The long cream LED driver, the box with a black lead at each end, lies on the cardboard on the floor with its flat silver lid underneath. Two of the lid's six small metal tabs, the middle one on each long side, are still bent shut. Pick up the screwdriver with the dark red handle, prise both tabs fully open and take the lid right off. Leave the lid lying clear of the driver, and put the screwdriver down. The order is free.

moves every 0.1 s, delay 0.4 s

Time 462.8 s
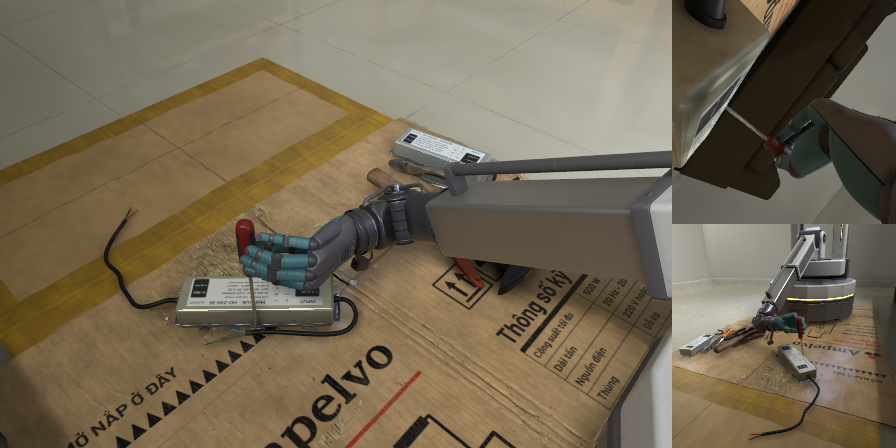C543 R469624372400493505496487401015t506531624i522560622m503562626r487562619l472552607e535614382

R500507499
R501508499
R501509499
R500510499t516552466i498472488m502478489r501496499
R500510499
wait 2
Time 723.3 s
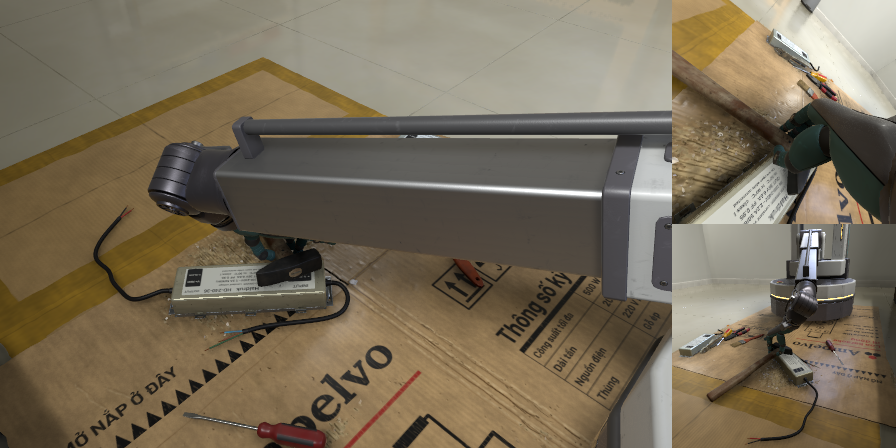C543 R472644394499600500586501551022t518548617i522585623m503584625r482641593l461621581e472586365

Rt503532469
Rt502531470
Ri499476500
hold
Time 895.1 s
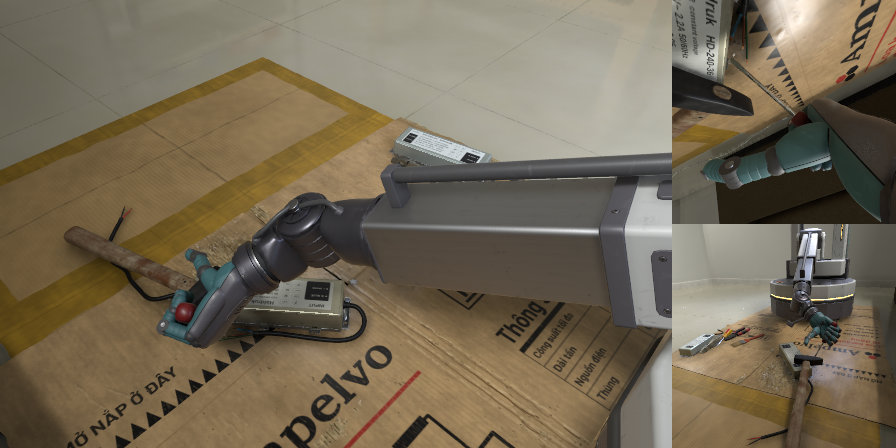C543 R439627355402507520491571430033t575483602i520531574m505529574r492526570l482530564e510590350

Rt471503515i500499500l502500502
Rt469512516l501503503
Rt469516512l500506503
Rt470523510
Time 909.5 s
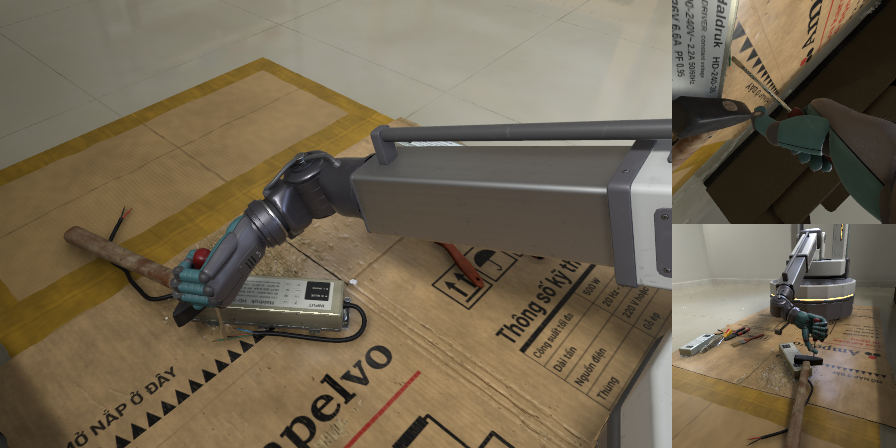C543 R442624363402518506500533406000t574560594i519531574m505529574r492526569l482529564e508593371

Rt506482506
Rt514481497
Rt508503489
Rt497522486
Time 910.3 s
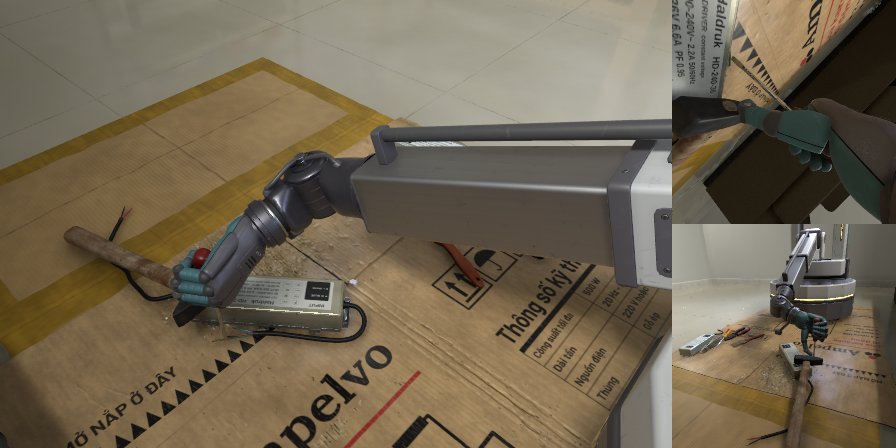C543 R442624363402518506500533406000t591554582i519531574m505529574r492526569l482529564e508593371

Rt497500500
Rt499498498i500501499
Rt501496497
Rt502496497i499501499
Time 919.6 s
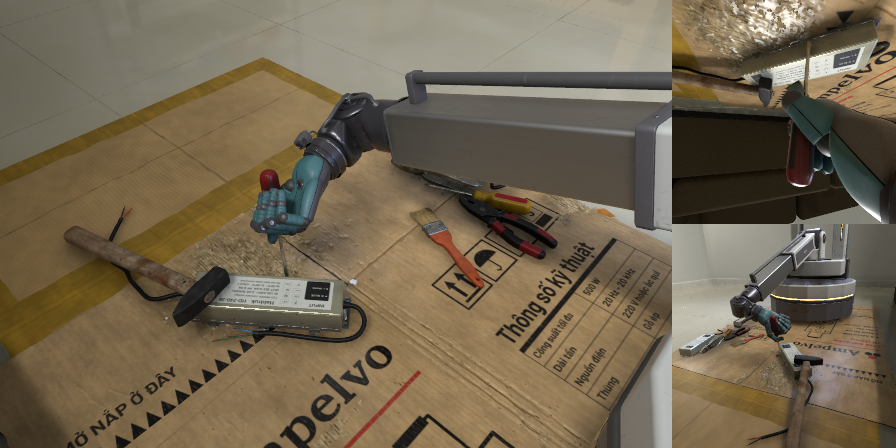C543 R463613384416473453508581441000t540591556i519531573m505529574r492526568l479528564e521593404

R504500496503495506500
R504500496503495506500
R504500496502495506500
R504501497502496505500
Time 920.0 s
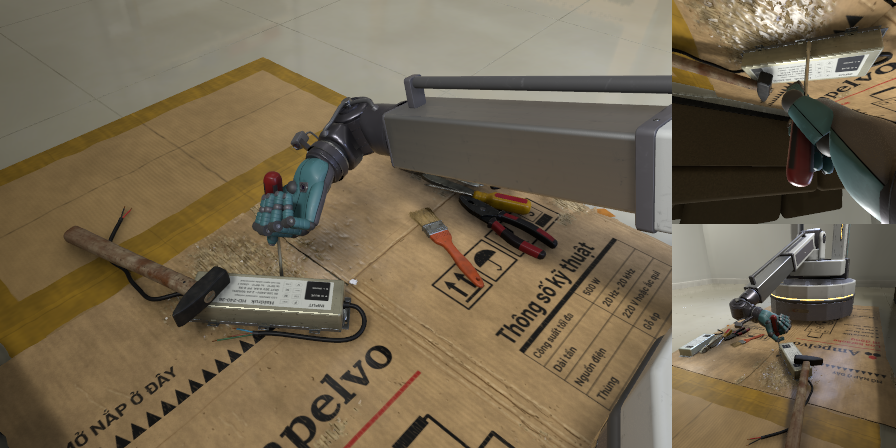C543 R465613382422467447503583444000t540591556i519531573m505529574r492526568l479528564e521596404

R504501498502496505500
hold
hold
hold
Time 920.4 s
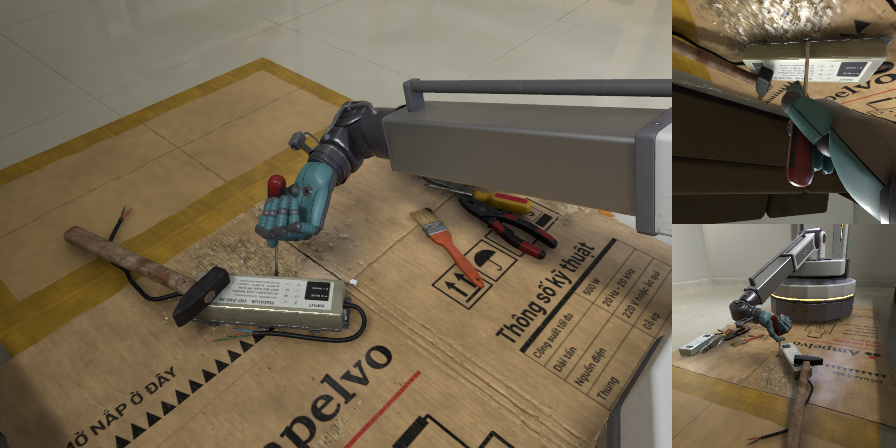C543 R467613380429463440500585447000t540591556i519531573m505529574r492526568l479528564e520597405

hold
hold
hold
hold
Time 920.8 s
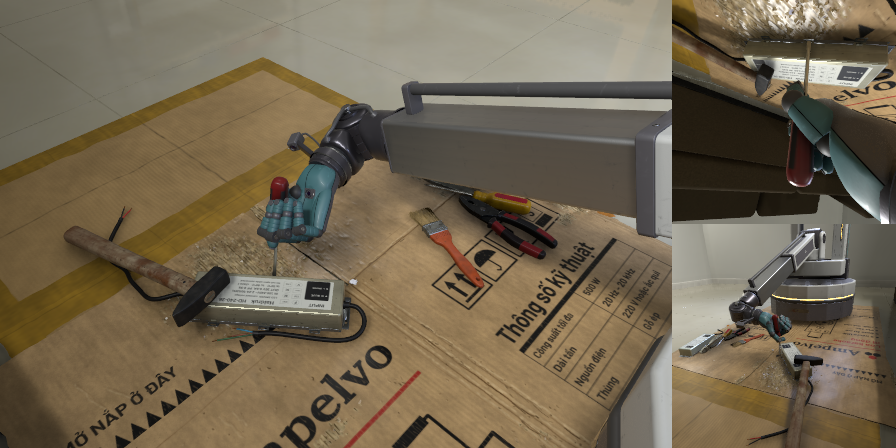C543 R468613379432461438498586448000t540591556i519531573m505529574r492526568l479528564e520598405

hold
R501500498501498500500
R501500497501496501500
R501500496501496501500
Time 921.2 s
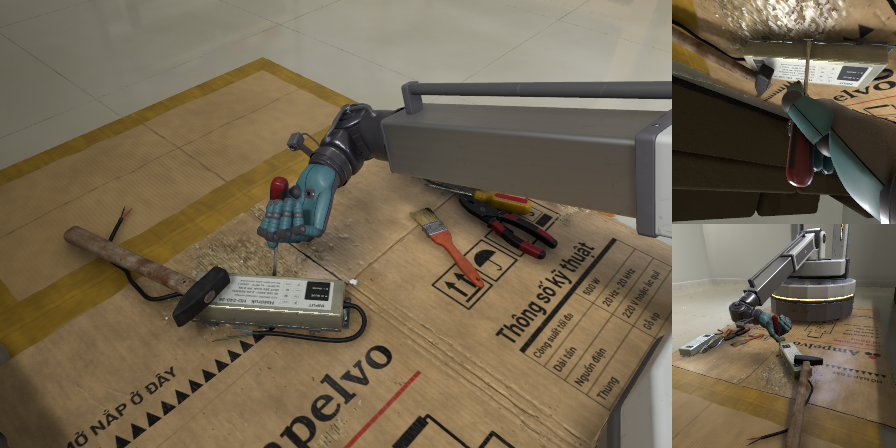C543 R468613379432461438498586448000t540591556i519531573m505529574r492526568l479528564e520598405

R501501497501496501500
R502501497502496501500
R502501497502495500500
R501501497501496500500
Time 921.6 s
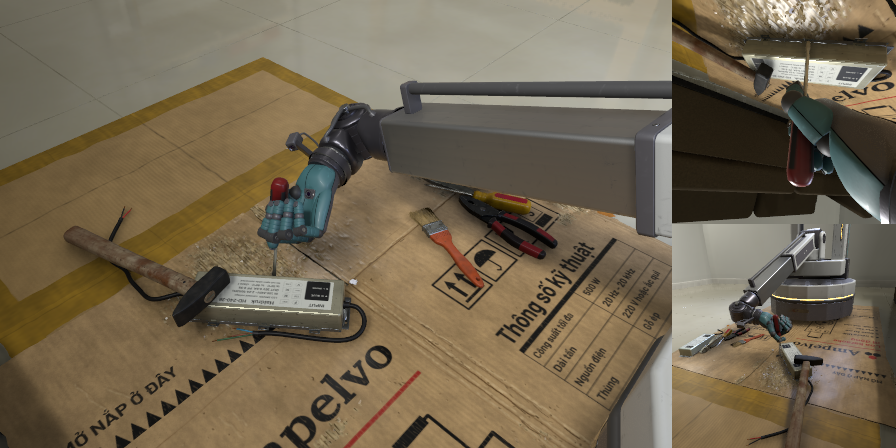C543 R468613378434461435500586449000t540591556i519531573m505529574r492526568l479528564e519598405

R500501498
R501503498500499500500
R501504499
hold
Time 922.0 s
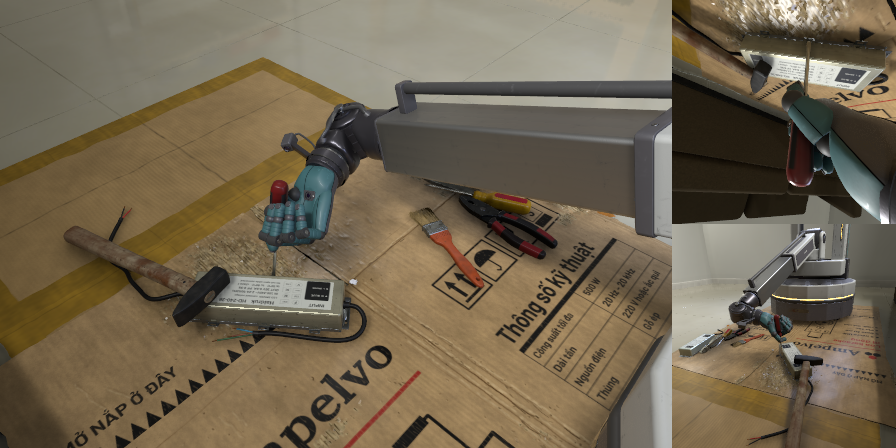C543 R469614377439462431502587451000t540591556i519531573m505529574r492526568l479528564e517598406

hold
hold
hold
hold
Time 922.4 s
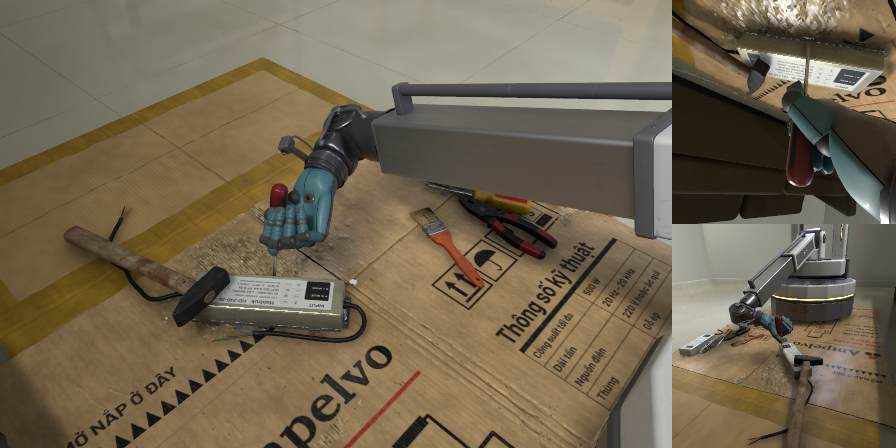C543 R470615376440462430503587451000t540591556i519531573m505529574r492526568l479528564e517599406

hold
hold
hold
R500501500
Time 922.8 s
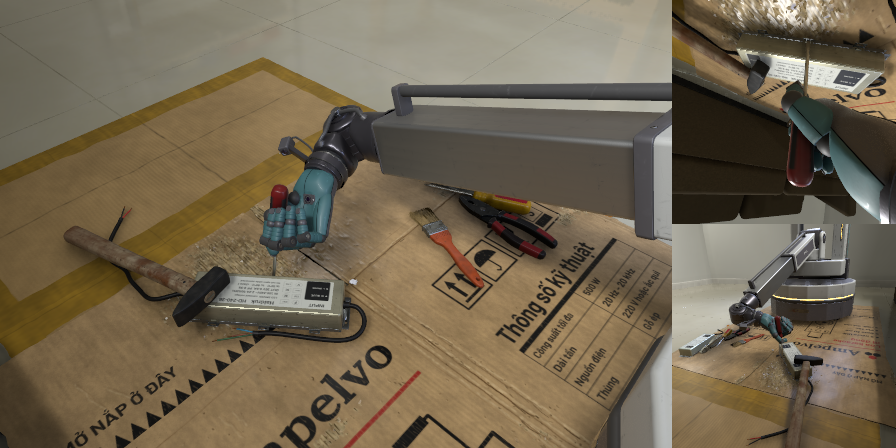C543 R470615376440462430503587451000t540591556i519531573m505529574r492526568l479528564e517599406

R500502500
R500502500
R499502500
R499503500
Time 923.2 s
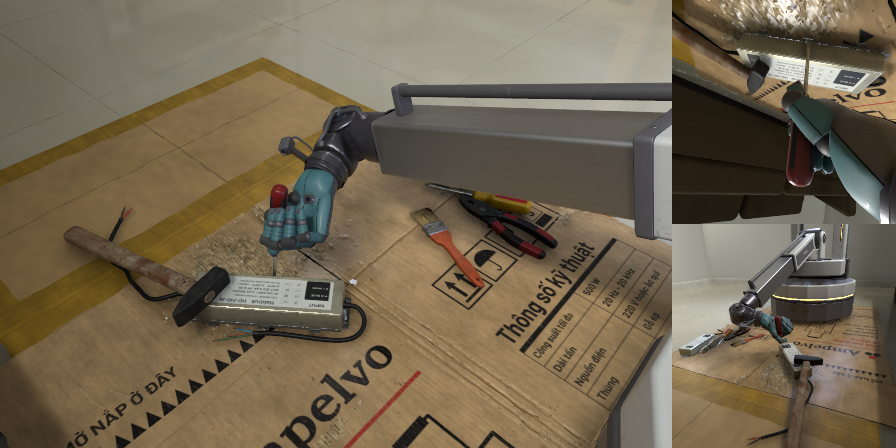C543 R470615376440462430503587451000t540591556i519531573m505529574r492526568l479528564e517599406

R500503500
R500503500
R500504500
hold
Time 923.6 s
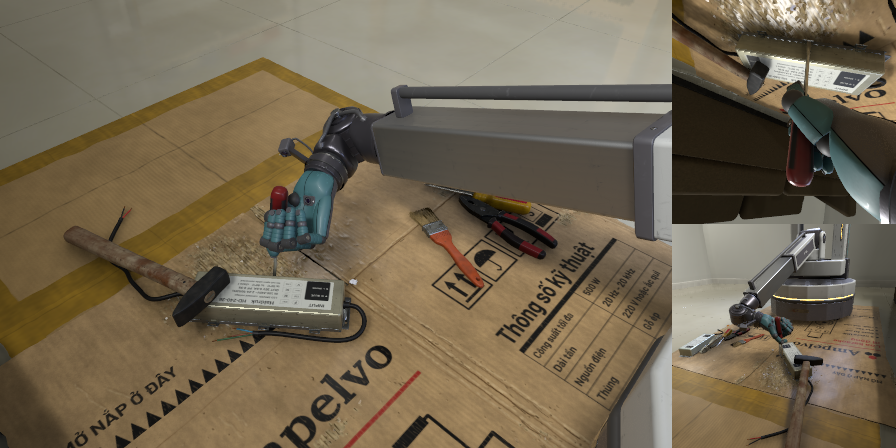C543 R469616376440462430503587451000t540591556i519531573m505529574r492526568l479528564e517600406

hold
hold
hold
hold
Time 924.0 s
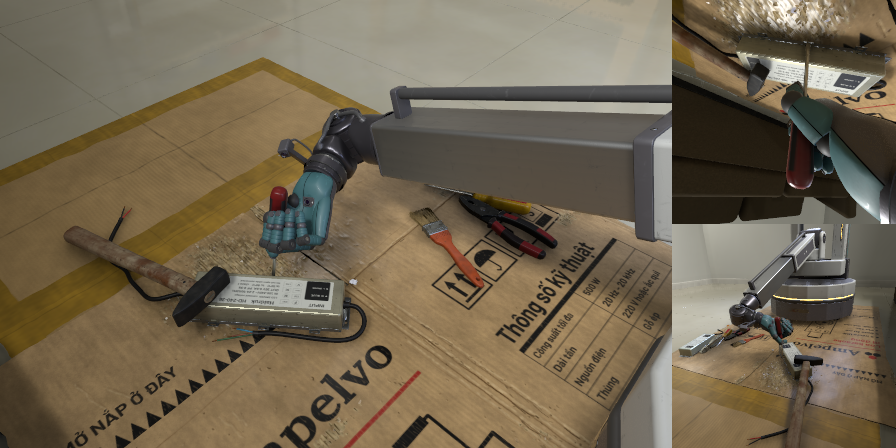C543 R469617376440463430503587452000t539591556i519531573m505529574r492526568l479528564e517600406

Rt498500501i501500501
Ri501501501
Rt499499501
R500500500500499500500t499499501
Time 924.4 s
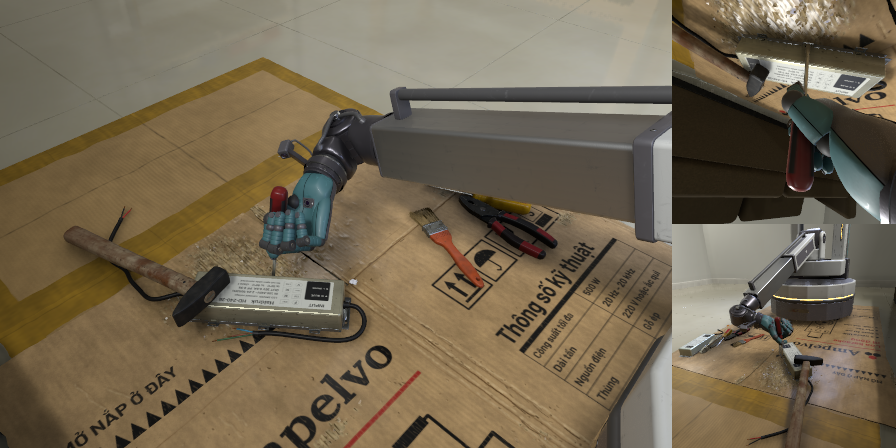C543 R469617376440463429503587452000t539591556i519531573m505529574r492526568l479528564e517600406

R500500499501499500500i500500497
R500500497502499500500t499500500i500499496
R499500497502499499500i500499495
R499500497502499499500
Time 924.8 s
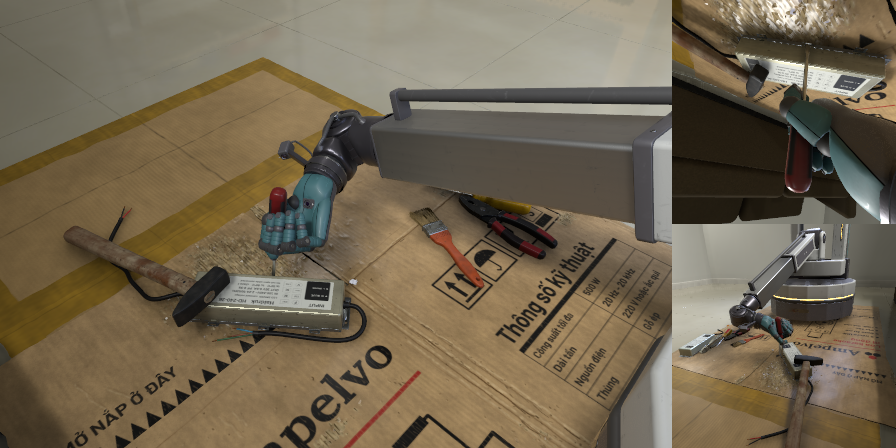C543 R469617376440463430503587451000t539591558i519532575m505529574r492526568l479528564e517601406

R499501497503498499500t497501499i500499500
R500501497t497502498
R499501498502499500500i499499500
R500501499t497501499i499499499
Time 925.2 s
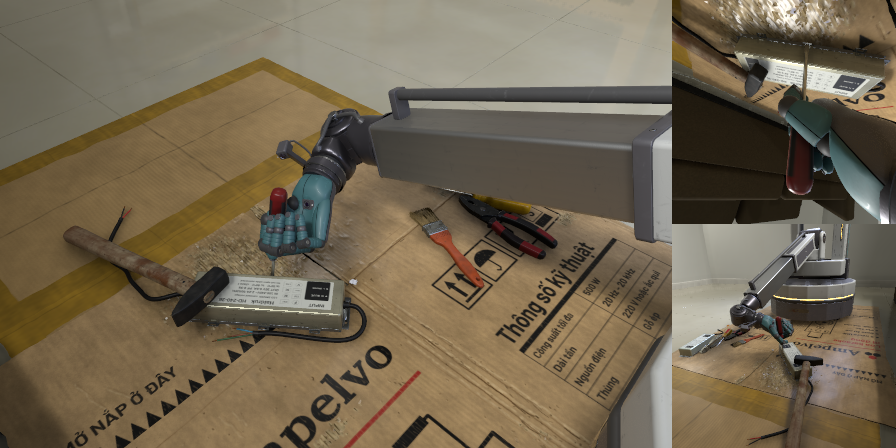C543 R469618375440465428504589454000t539590558i519532573m505529574r492526568l479528564e516600405

R500502499t498500500
R500503500i500500499
Rt500499501i501501499
hold
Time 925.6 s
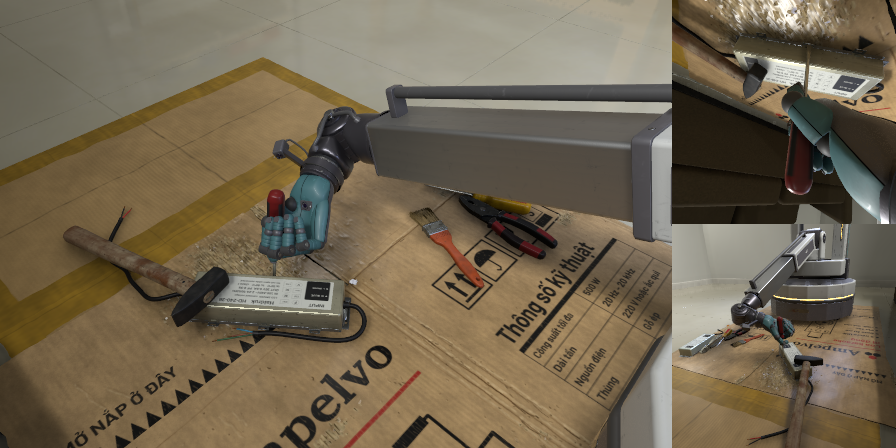C543 R469618374442468425505590457000t538591556i519531574m505529574r492526568l479528564e515599404

hold
Rt500500501i501501500
hold
hold
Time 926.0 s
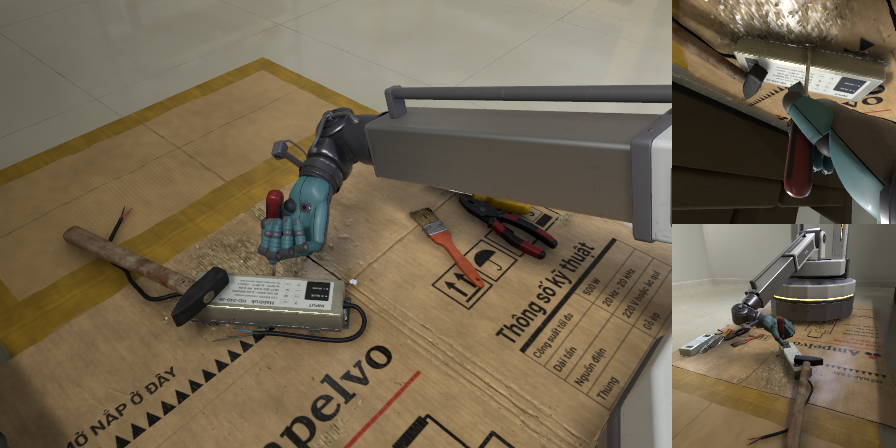C543 R469619374442468425505590457000t538591557i519531573m505529574r492526568l479528564e515599404

Ri499499500
Ri498498499
Ri498497499
R500499500
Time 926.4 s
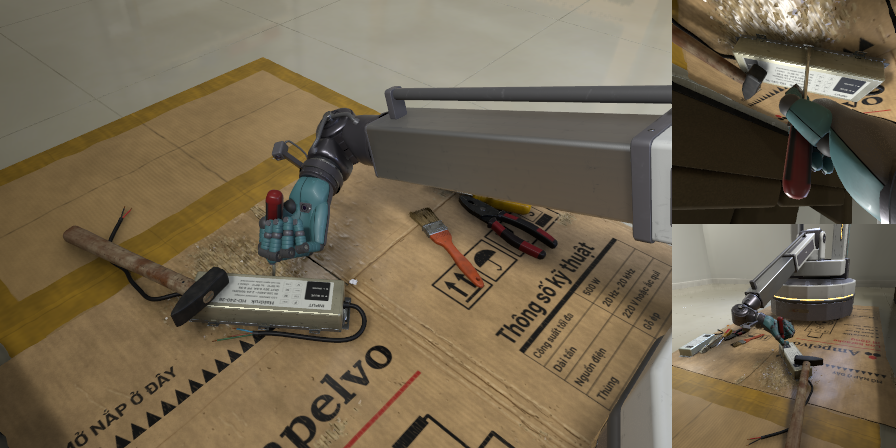C543 R469619374442468425506590457000t538591558i520533574m505529574r492526568l479528564e515599404

R500498500
R500497500
R500498500501501500500i502502499
R499499500501503501500t499500499i503504498
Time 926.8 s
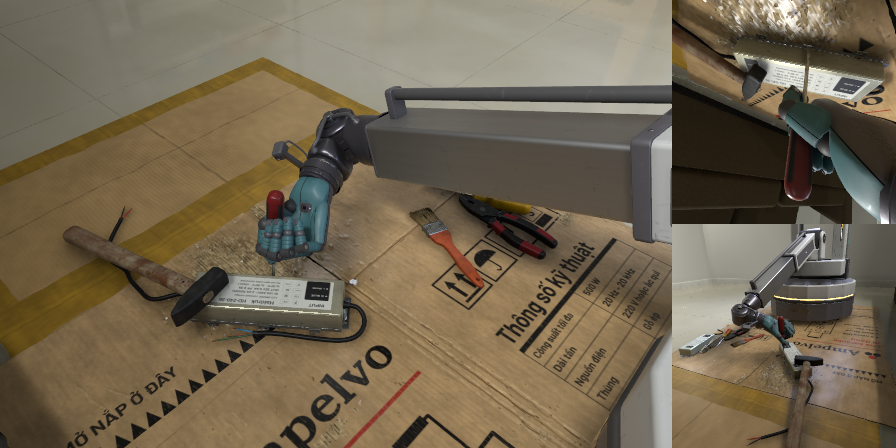C543 R469619374442468425506590457000t539591558i518531575m505529574r492526568l479528564e515599404

R499500500501504501500t499501499i503504499
R500500500501503501500i502503498
Ri500501499
Ri498498500
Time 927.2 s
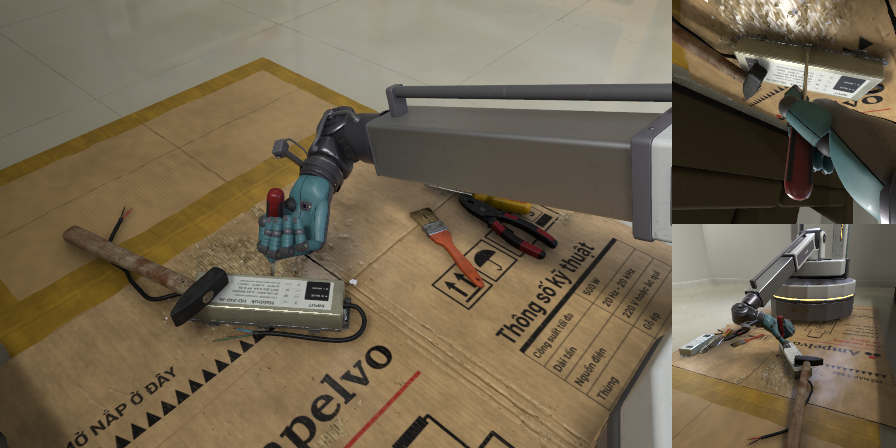C543 R469618374440468426504590458000t538591558i519532574m505529574r492526568l479528564e516598404

Ri496495500
Ri495494498
Rt500499501i495494498
Ri498497499
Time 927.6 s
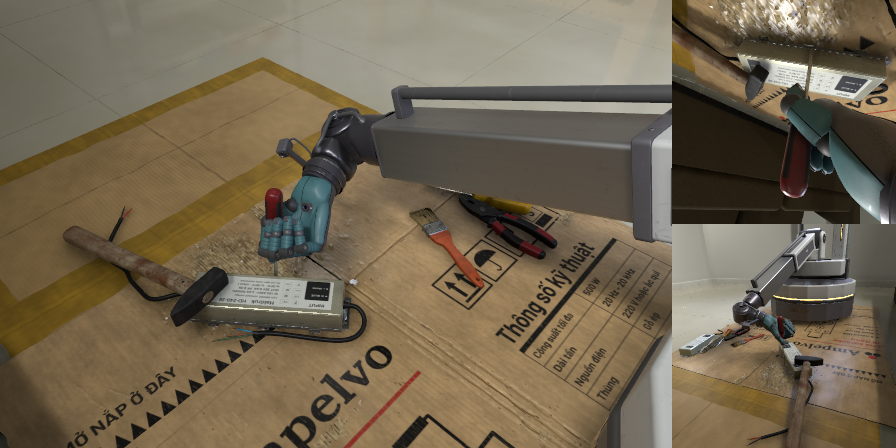C543 R469618374439468428502591458000t538591557i520534573m505529574r492526568l479528564e517598403

Ri502501500
Ri503503500
Rt499501499i505506502
Ri505506502
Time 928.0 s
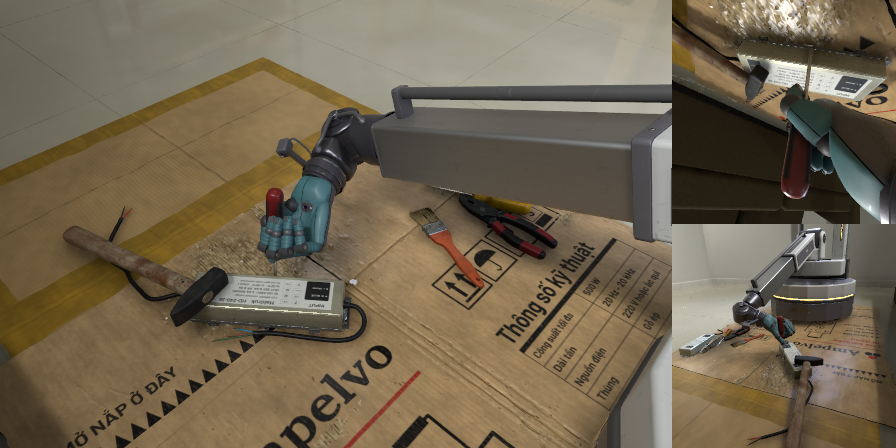C543 R469618374439468427502591458000t538591558i515528573m505529574r492526568l479528564e517598403

R499500501i504506501
R498500502t498500499i501501499
R498500503t499500499i498497498
R499500503i497496498
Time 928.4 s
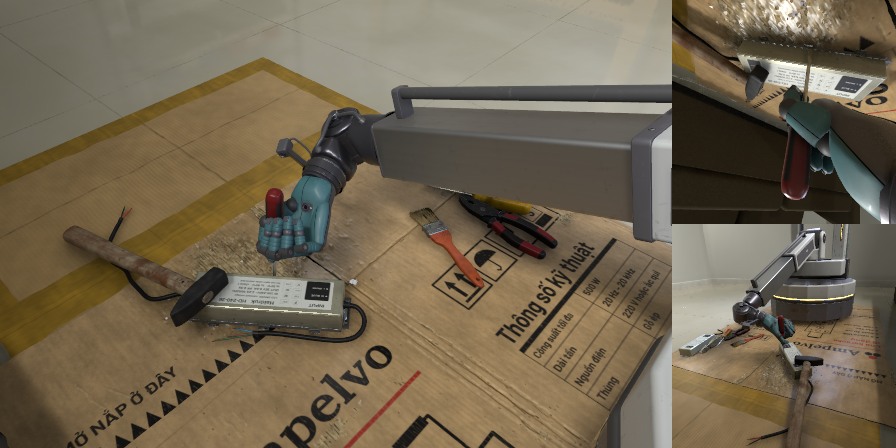C543 R469618374439468427502591458000t538591557i521533576m505529574r492526568l479528564e517598403

Rt500500501
Rt501499502
Ri499499499
Ri499498499
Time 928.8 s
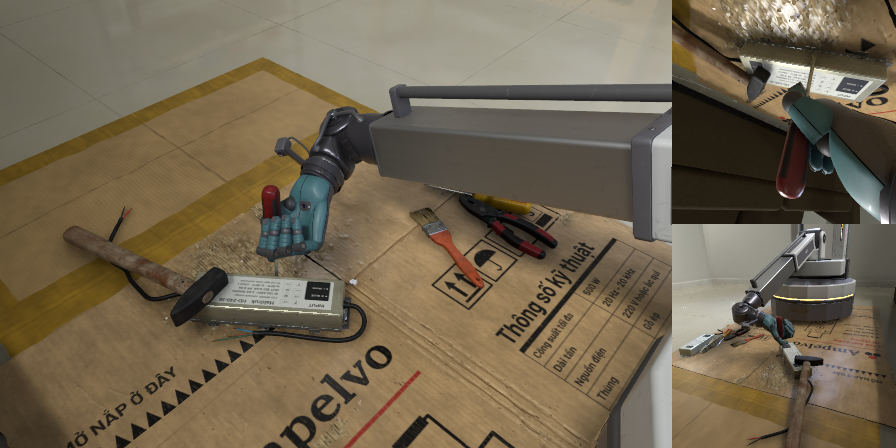C543 R468618375439468427502591458000t537591556i520533574m505529574r492526568l479528564e516598404

Ri499498498
hold
hold
Rt498501499i501501500
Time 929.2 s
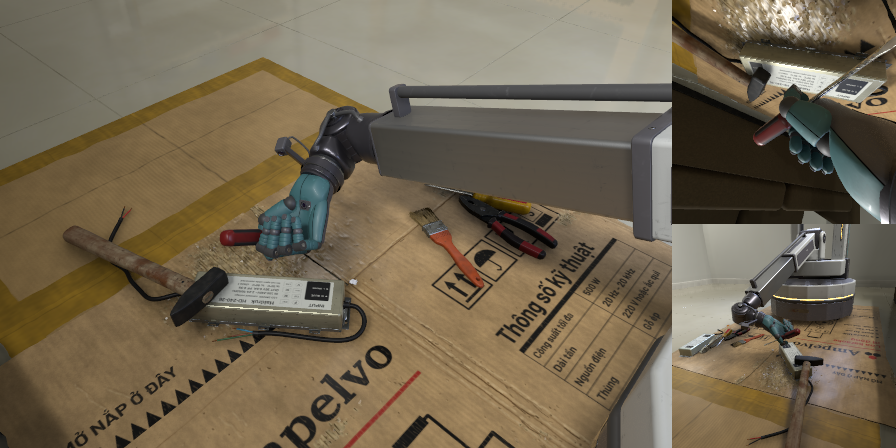C543 R468618375439468427502591458000t539591558i519531574m505529574r492526568l479528564e516598404

hold
hold
hold
Ri500500502
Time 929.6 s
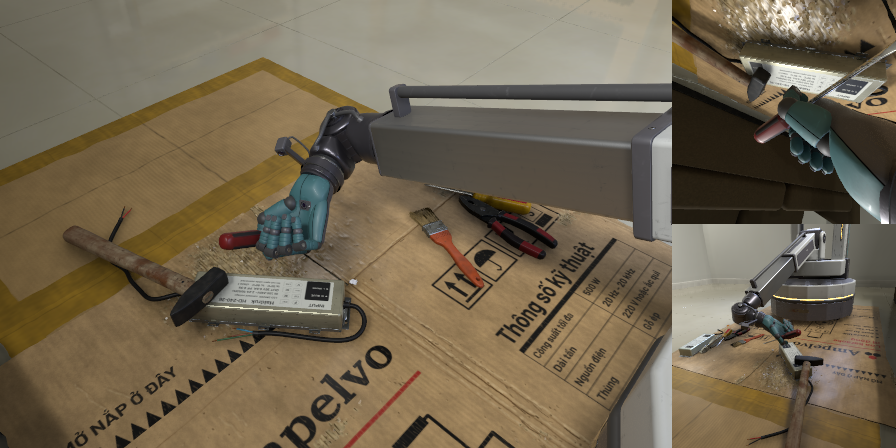C543 R468618375439468427502591458000t539590558i519530572m505529574r492526568l479528564e516598404

Ri499501502
Ri499501503
R500500501500501500500
R503502507500503499500t498501499i500500501
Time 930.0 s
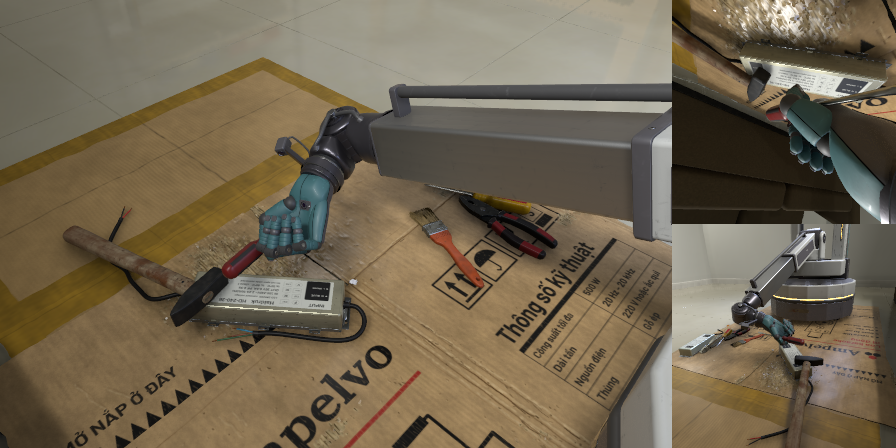C543 R468618375439468427502591458000t538591557i519531573m505529574r492526568l479528564e516598404

R508505513501505498500i500500498
R510506516501507497500i501499496
R511506518501508497500t499500500i501499495
R511507518501507497500t500499501i501499499
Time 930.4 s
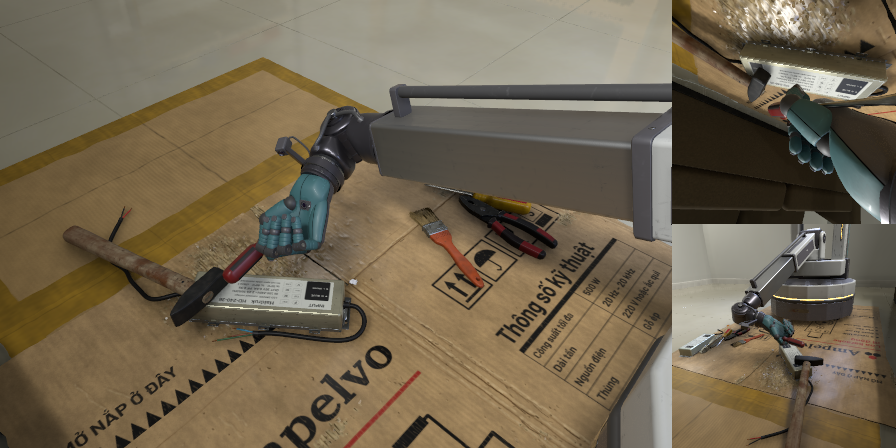C543 R468619376437469429502591458000t538592557i518532576m505529574r492526568l479528564e517598404

R511507518502507497500t501499502i500500501
R511507517502509497500t501499502
R511508516502511496500i499501503
R510508511502513496500t499500500
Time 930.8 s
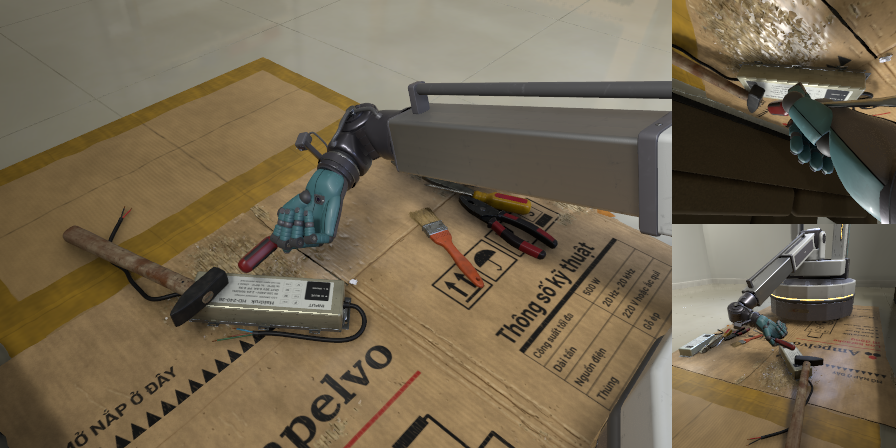C543 R472622384429472435502591459000t537592557i520531571m505529574r492526568l479528564e524599407

R510507508503515496500t498500498i499501503
R509506505503515496500t498500498i500500501
R508506504503515496500i500500499
R508506504503515497500
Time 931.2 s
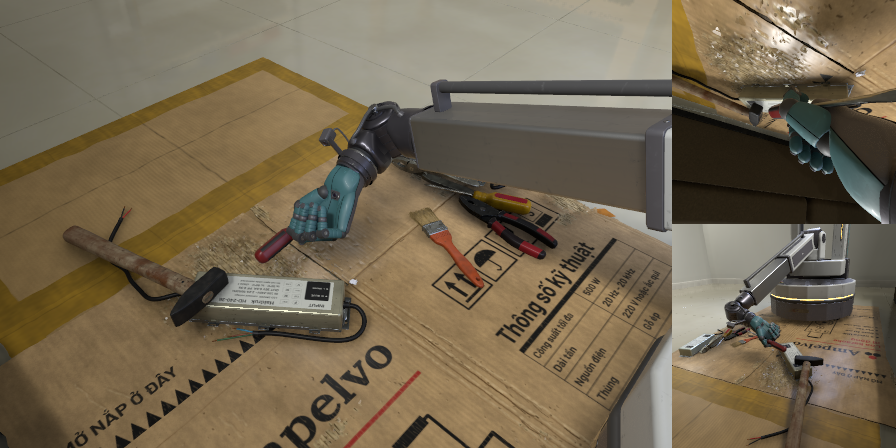C543 R477625390419478446501592462000t538592558i519532574m505529574r492526568l479528564e533599407

R508506505503515497500
R508507505503515496500t500500501
R509507506503516496500t501499501
R509506506503516496500
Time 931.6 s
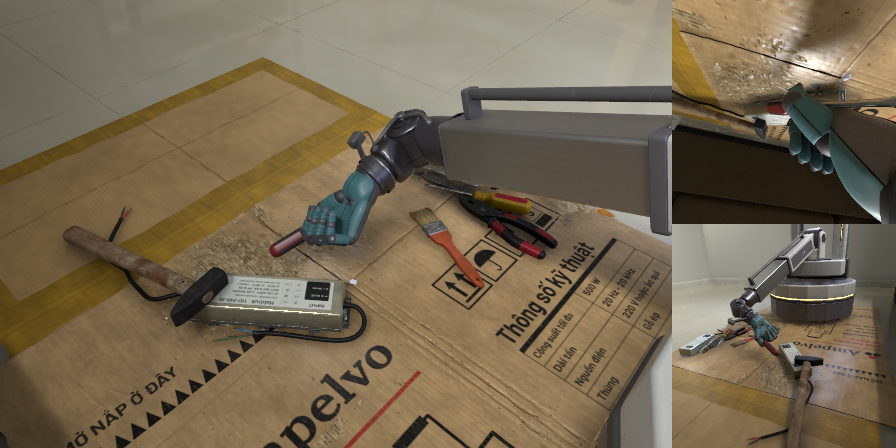C543 R480628393408484463497594466000t536592556i519532575m505529574r492526568l479528564e541598399

R509506506503515496500t501499501
R509507506503515496500
R510508506503515496500i501499499
R509507506503515496500
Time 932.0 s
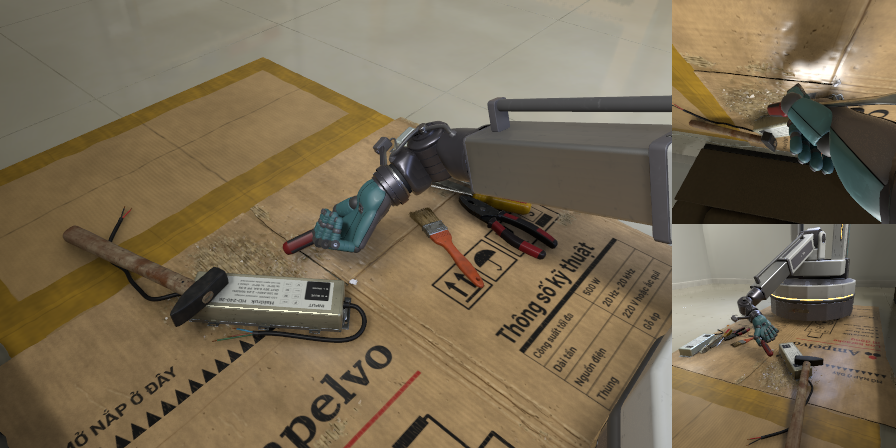C543 R483631396402490484495596471000t537591557i519532574m505529574r492526568l479528564e547597391

R509506506502515496500t498501499i501499499
R507507506501514495500t498501498
R504507505501513494500t498501498
R502507504501512493500i499500500
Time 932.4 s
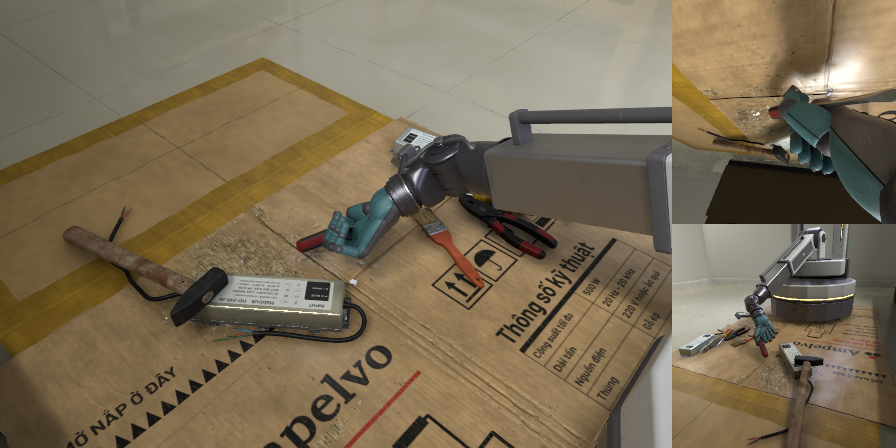C543 R487634400400496505495597476000t538591558i519531573m505529574r492526568l479528564e551597382

R502507504500511492500
R502508504499511492500t501499502
R502508504499511492500
R502508504499511492500t501499501
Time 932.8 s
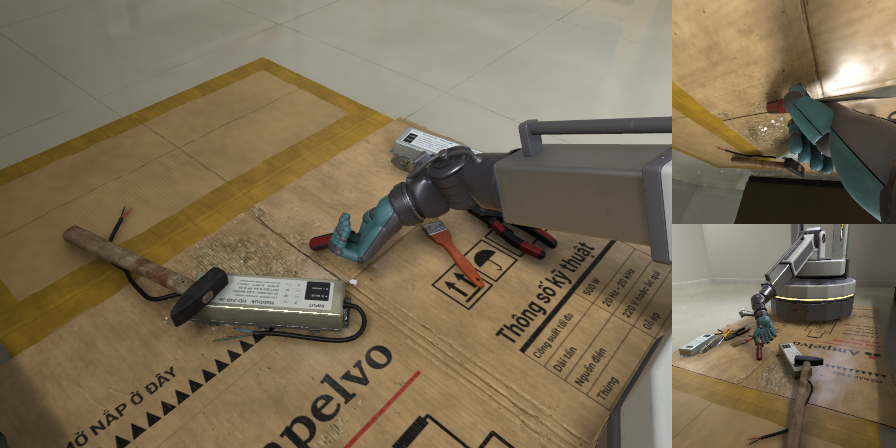C543 R489637403403503524498598478000t536592556i520531573m505529574r492526568l479528564e551595376

R502507504499511492500
R503507504500510493500t501499501
R503506503500509494500
R502507502500506496500t499500500i500501501
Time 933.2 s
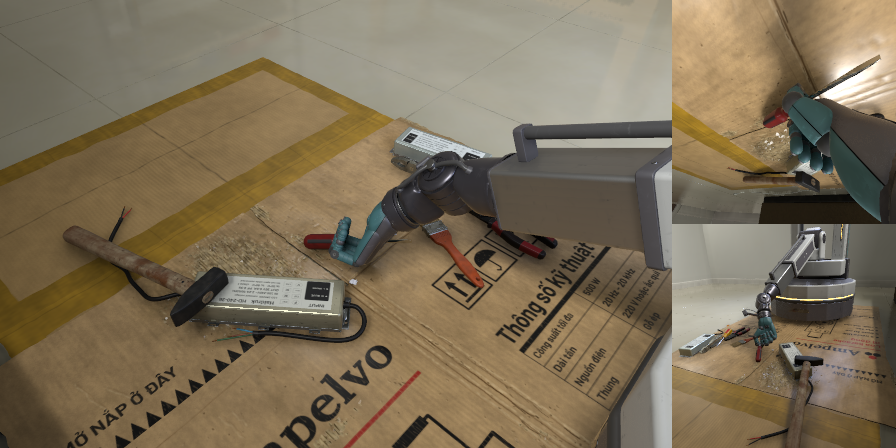C543 R491641405409514538506597477000t537591558i519531573m505529574r492526568l479528564e547594372

R501508501t499500499i501502502
R500508501
R500507500t498501499i501502503
R500505500t498501499i500501501
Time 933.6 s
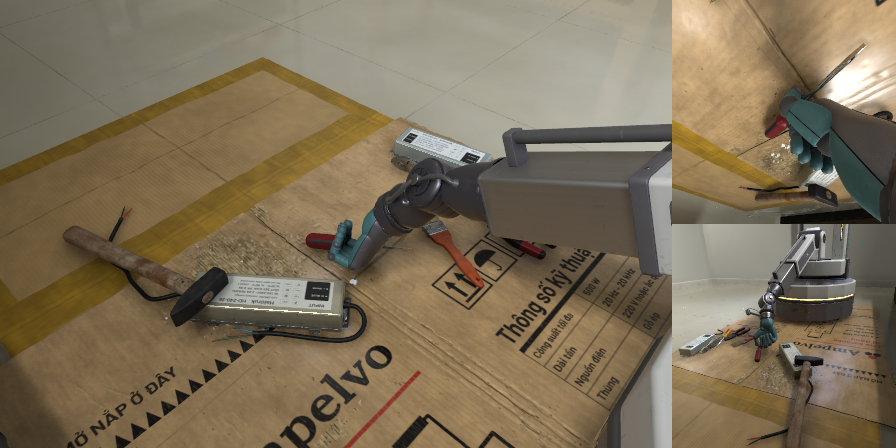C543 R492644406415521549511597476000t538591558i519531573m505529574r492526568l479528564e544594369

Ri499500500
Rt499500499i499498498
hold
Ri500499499
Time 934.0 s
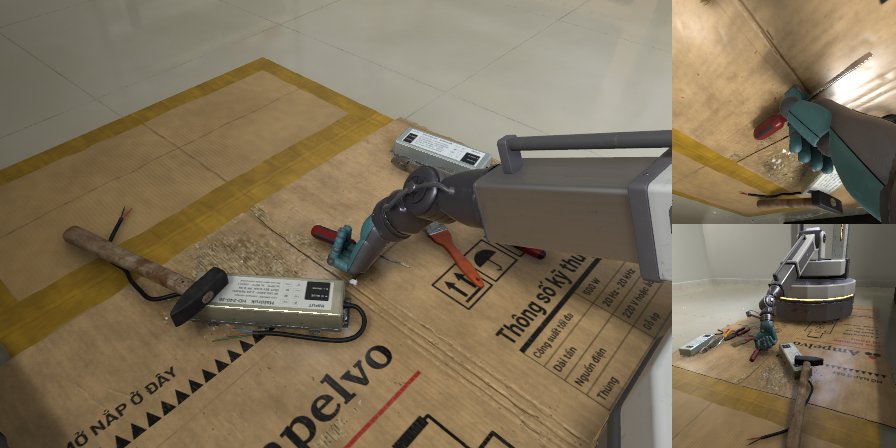C543 R492646407416522549511596476000t537592557i520533575m505529574r492526568l479528564e544596370

Rt501499501
hold
hold
hold
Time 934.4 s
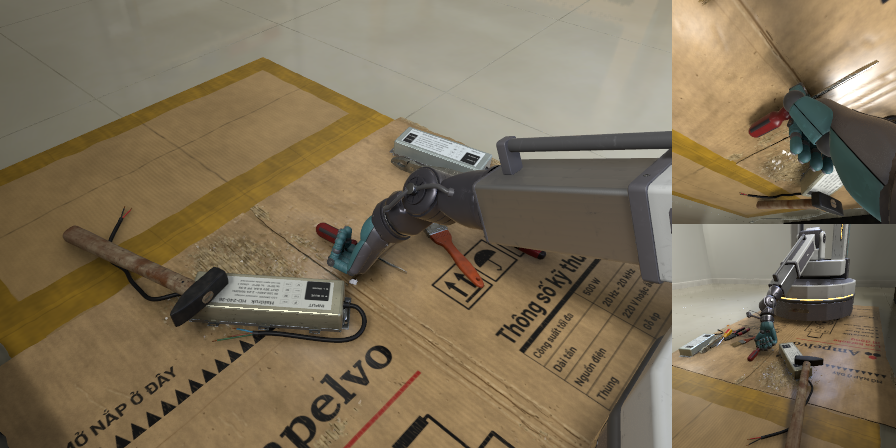C543 R492647407416522549511596476000t536592556i519531573m505529574r492526568l479528564e544596370

hold
Rt511501502
Rt532497501
Rt543491498
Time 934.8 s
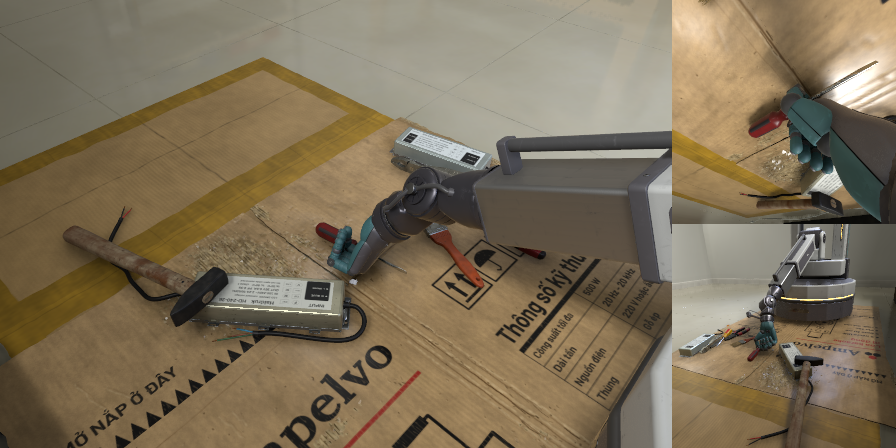C543 R492647407416522549511596476000t537591557i519531573m505529574r492526568l479528564e544596370

Rt544487498
R500502500500500500500t542478491
Rt531475495
Rt515484501
